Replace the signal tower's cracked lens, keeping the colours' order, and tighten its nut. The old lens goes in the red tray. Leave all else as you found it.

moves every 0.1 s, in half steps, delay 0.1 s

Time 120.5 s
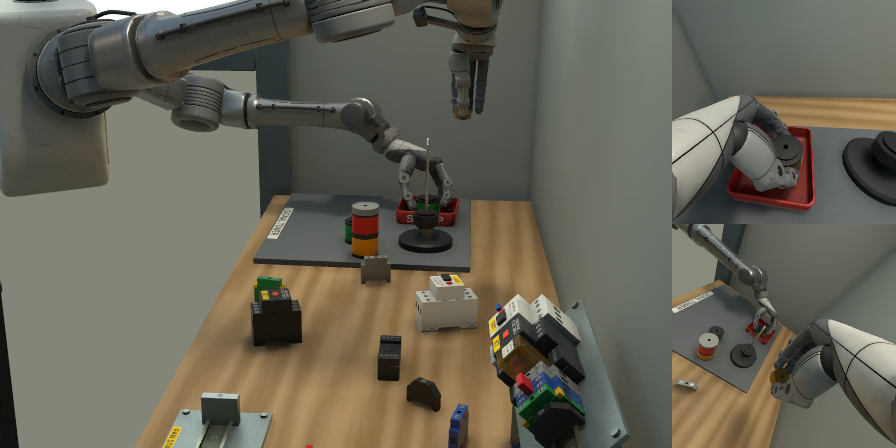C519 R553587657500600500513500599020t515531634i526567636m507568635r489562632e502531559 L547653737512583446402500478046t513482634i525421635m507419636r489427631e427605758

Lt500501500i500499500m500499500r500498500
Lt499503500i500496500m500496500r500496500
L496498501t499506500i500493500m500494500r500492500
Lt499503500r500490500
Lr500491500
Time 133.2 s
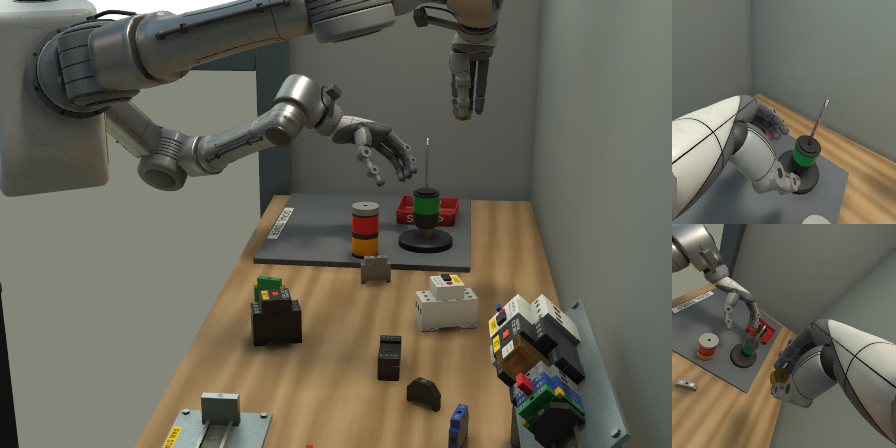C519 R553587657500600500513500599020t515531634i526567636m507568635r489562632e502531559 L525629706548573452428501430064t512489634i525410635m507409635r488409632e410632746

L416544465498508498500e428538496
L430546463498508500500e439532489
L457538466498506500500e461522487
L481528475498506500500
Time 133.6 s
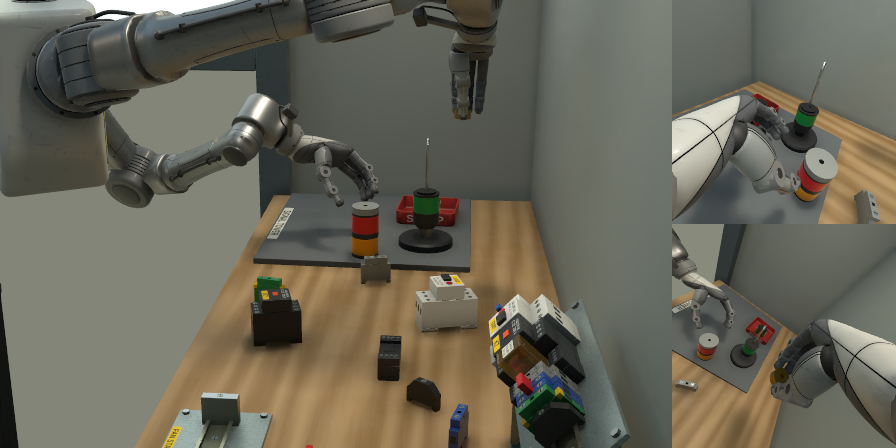C519 R553587657500600500513500599020t515531634i526567636m507568635r489562632e503531559 L508638698546572448425501434064t512489634i525410635m507409635r488409632e394641744

L491516487
hold
hold
hold
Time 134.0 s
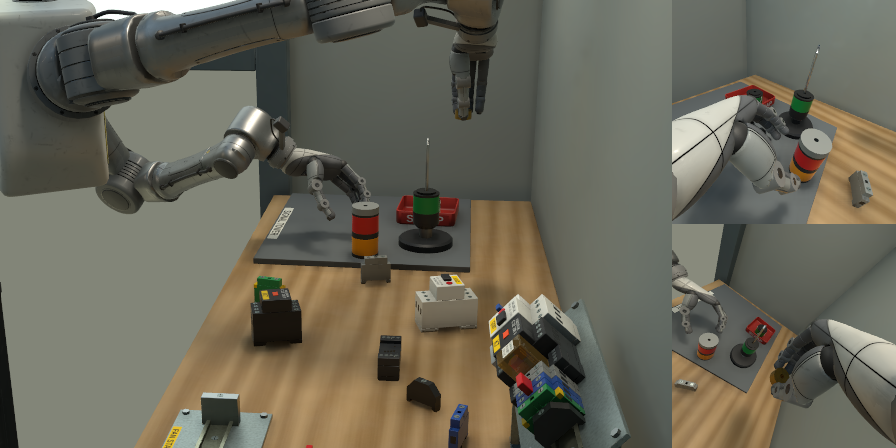C519 R553587657500600500513500599020t515531634i526567636m507568635r489562632e503531559 L505642695545572447423500436064t512489634i525410635m507409635r488409632e391643743

L508514488
L520532476
L526542468
L526542468
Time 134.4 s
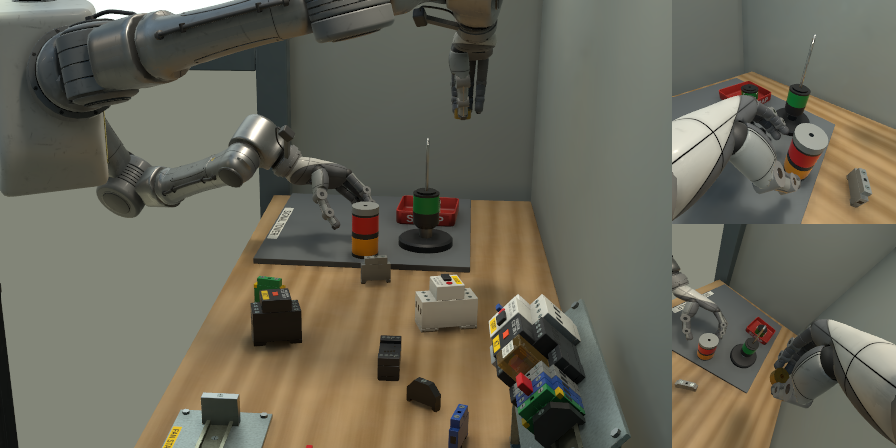C519 R553587657500600500513500599020t515531634i526567636m507568635r489562632e503531559 L508646691544572447423500436064t512489634i525410635m507409635r488409632e392644740

L521536472
L514526479
L504514489
L500502498
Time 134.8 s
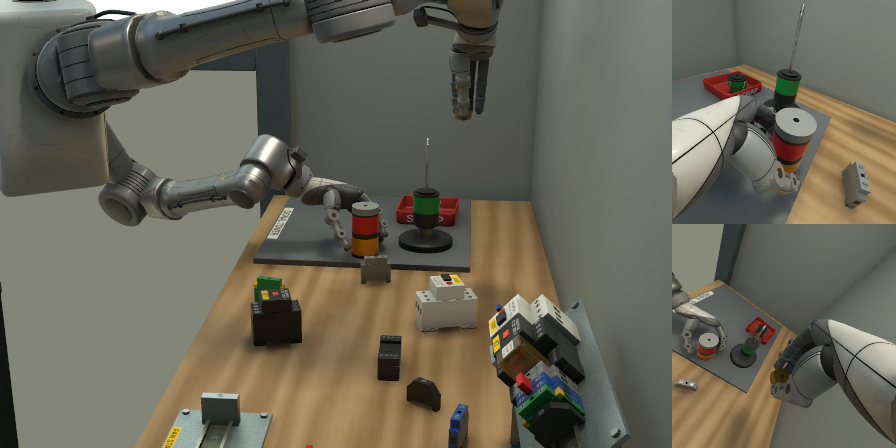C519 R553587657500600500513500599020t515531634i526567636m507568635r489562632e503531559 L513654686544572447423500436064t512489634i525410635m507409635r488409632e395646733

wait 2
Lt501496500i500502500m500502500r500501500
Lt501493500i500505500m500505500r500505500
Li500505500m500505500
Lt501496500i500505500m500505500r500505500
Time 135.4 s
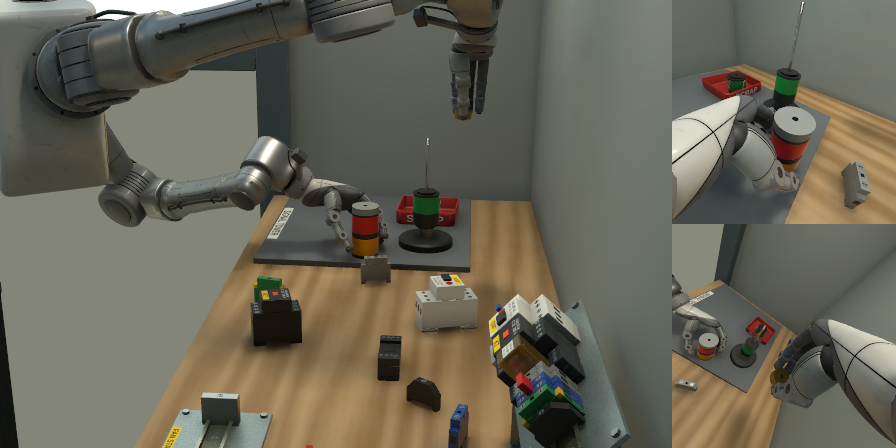C519 R553587657500600500513500599020t515531634i526567636m507568635r489562632e503531559 L513654686544572447423500436058t513486634i525412635m507411635r488411632e395646733

Lt501496500i500505500m500505500r500505500
Li500505500m500505500r500505500
Lt501496500i500505500m500505500r500506500
Lt500501500i499500500m500500499r500506500
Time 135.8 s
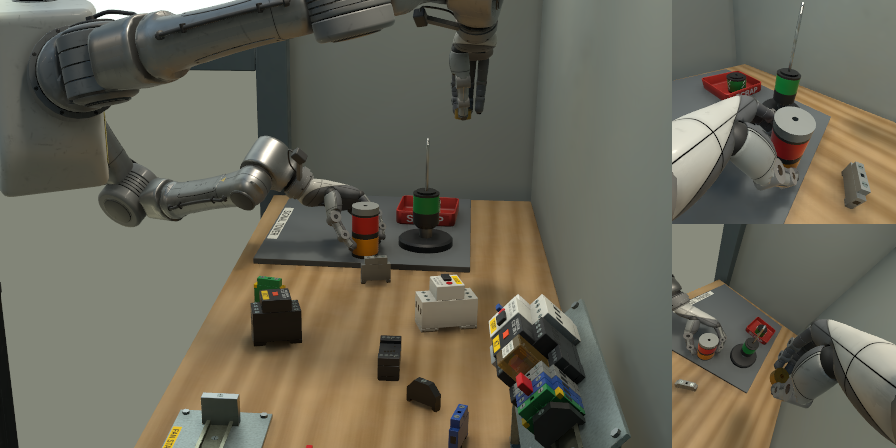C519 R553587657500600500513500599020t515531634i526567636m507568635r489562632e503531559 L513654686544572447423500436047t513481634i525418635m507417636r488417632e395646733

Lt500494499i499503499m500502499
Lt501487498i499506499m500503499
L496494501t501482497i500509499m500505499
L498476500t501484497e512492510
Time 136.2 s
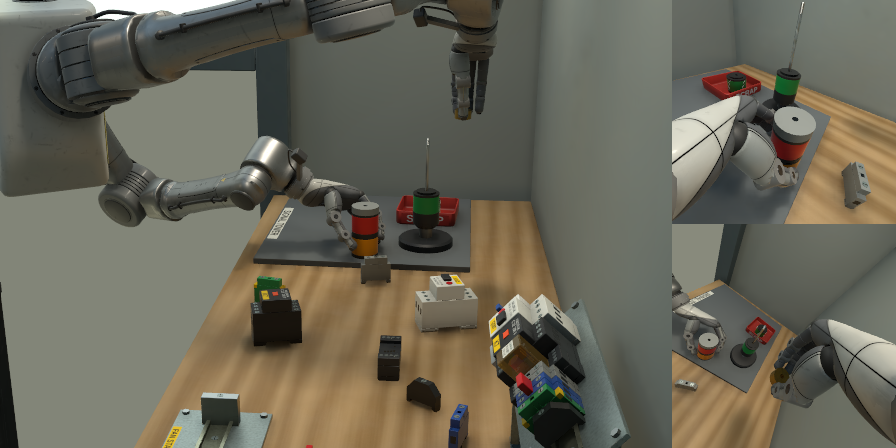C519 R553587657500600500513500599020t515531634i526567636m507568635r489562632e503531559 L513654686544572447423500436045t514480634i525420635m507418635r488423632e395646733

L500452502t501483497i499510498m500507499r500503499e525484514
L507428505500498500500t501484497i499510498r500504499e539478513
L516412509t501484497e553470512
L523404512502498502500t501483497e563462512
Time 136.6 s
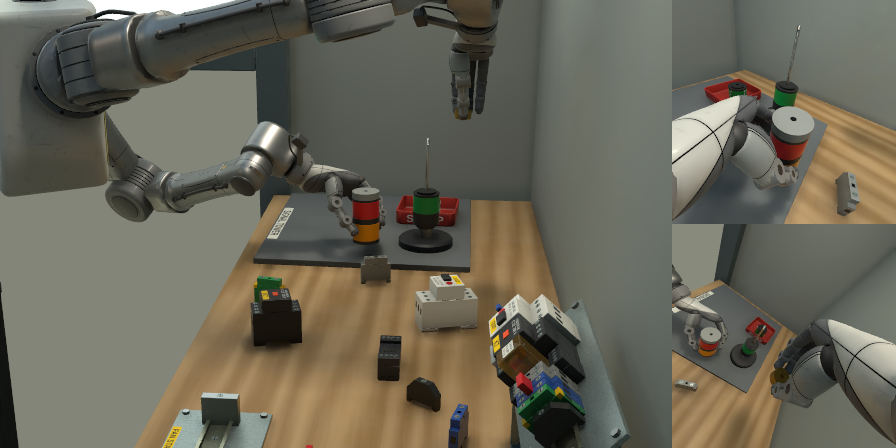C519 R553587657500600500513500599020t515531634i526567636m507568635r489562632e503531559 L514645686545572447424500435043t514479634i525421635m507419635r488424631e399644735

L527402515502496502500t501483497e569456511
L529402515502496500500t501483497e571454509
L529400515502496500500t501483497e571450507
L529400515500496502500t501483497e570444505
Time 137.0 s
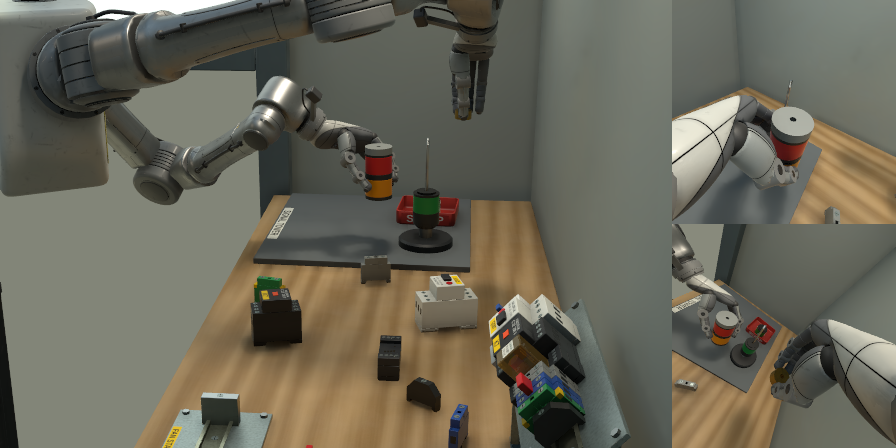C519 R553587657500600500513500599020t515531634i526567636m507568635r489562632e503531559 L521624689546573449425500433043t514479634i525421635m507419635r488424631e414635737

L532404516500496502500t501483497e568440503
L536412519502494500500t501482497e562440502
L543424522502494500500t501482497e556442504
L552456527t501482496e541452502
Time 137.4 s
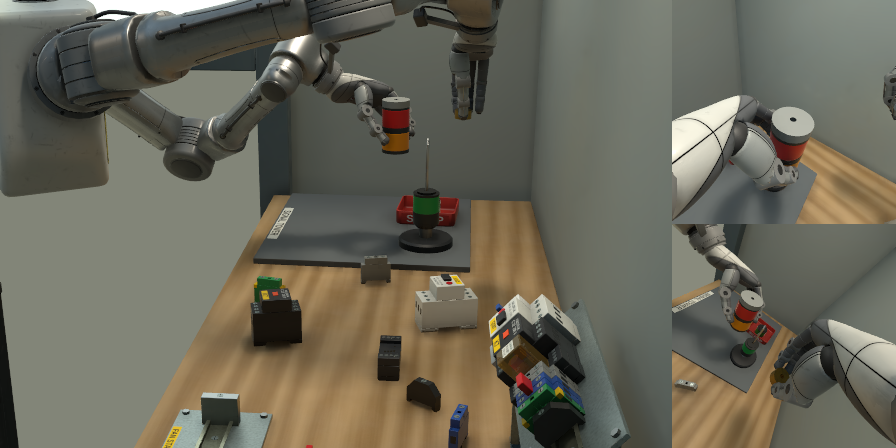C519 R553587657500600500513500599020t515531634i526567636m507568635r489562632e502531559 L529604693547574451428500431043t514479634i525421635m507419635r488424631e428622738

L557482530502498500500t500482496e529466501
L546498526t500482496e518478499
L530502517500498498500t500483496e510488498
L512502510t500483496
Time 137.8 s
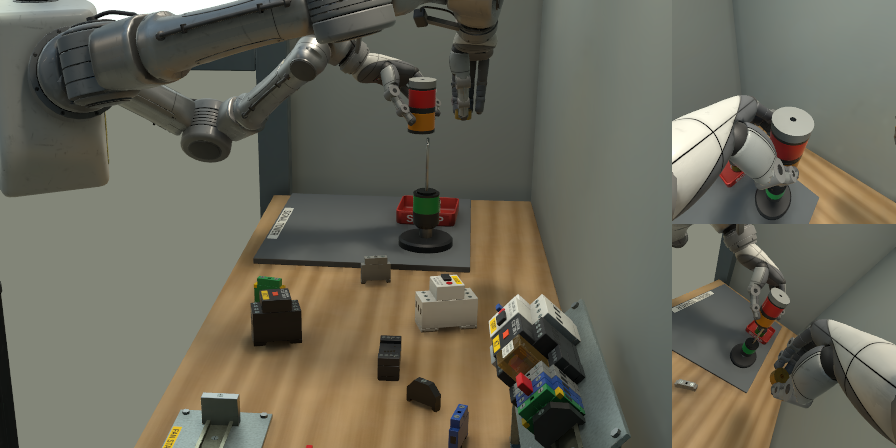C519 R553587657500600500513500599020t515531634i526567636m507568635r489562632e502531559 L541598699547575453429500430043t514479634i525421635m507419635r488424631e435614738

Lt500483497
L496498501t500483497
Lt500483497
Lt500482497
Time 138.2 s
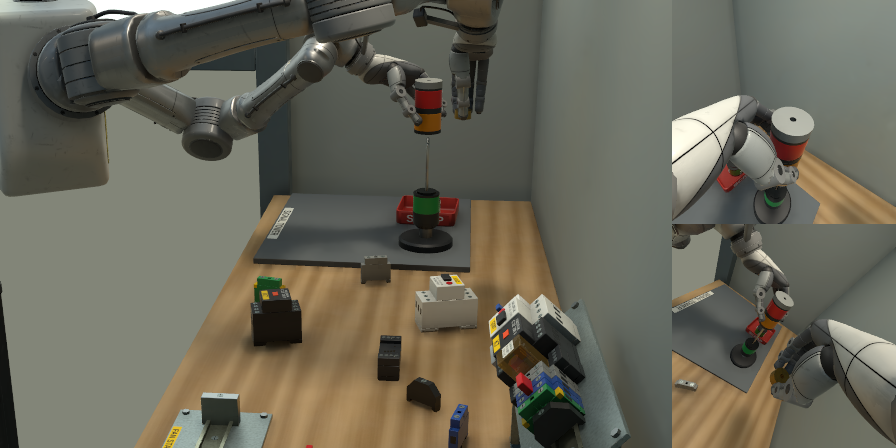C519 R553587657500600500513500599020t515531634i526567636m507568635r489562632e502531559 L543599700547574453429500429043t514479634i525421635m507419635r488424631e436613738

L498504500t500482497
L498508500t500482497
L496510501t500482496
L496512501t500482496
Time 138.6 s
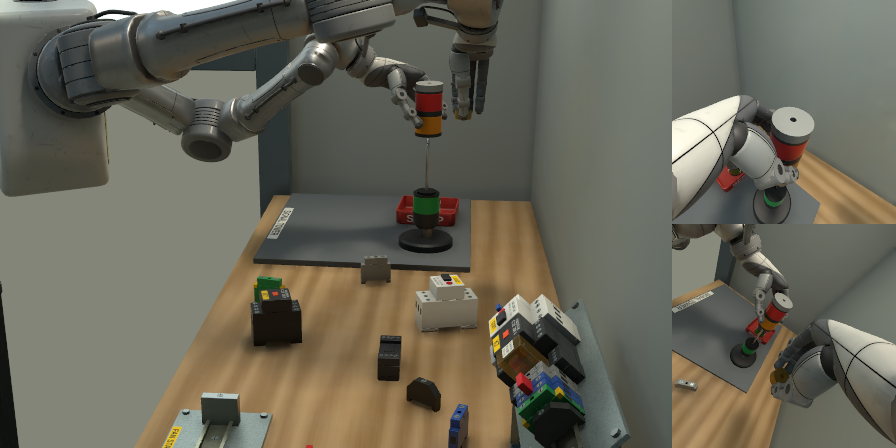C519 R553587657500600500513500599020t515531634i526567636m507568635r489562632e502531559 L543600699548574453429500429043t514479634i525421635m507419635r488424631e435614738

L496514501t500482496
L496516501t500482496
L498520500t500482496
L498524500t500482496
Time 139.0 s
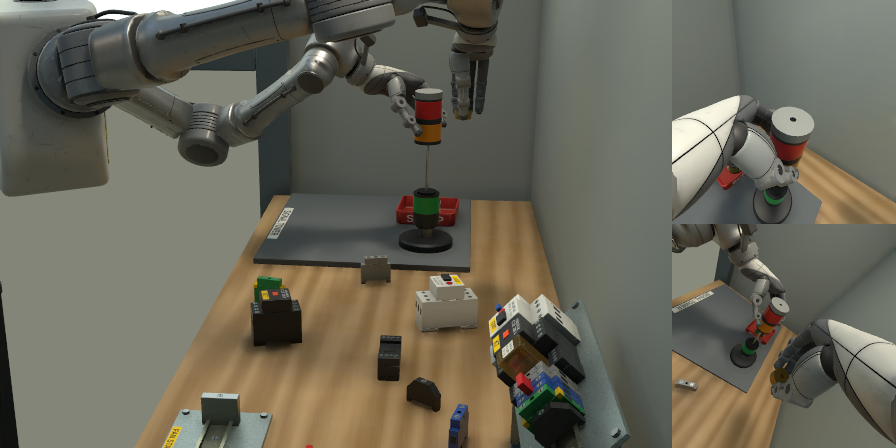C519 R553587657500600500513500599020t515531634i526567636m507568635r489562632e502531559 L543604699548574453430500429043t514479634i525421635m507419635r488424631e434616738

L496538501t500482497
L496554501t500483497e481524498
L496564501t500483497m499506499e477526498
L496566501t500482496
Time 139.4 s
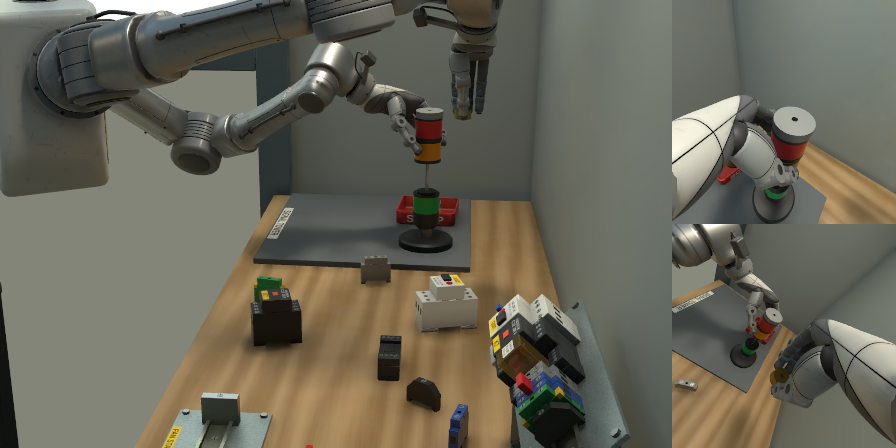C519 R553587657500600500513500599020t515531634i526567636m507568635r489562632e502531559 L543614699547574453429500429043t514479634i525421635m507419635r488424631e430620737

L496556501t500482496
L496542501t500482496
Rt503514497 L496530501t499483496
L496518501t499483496
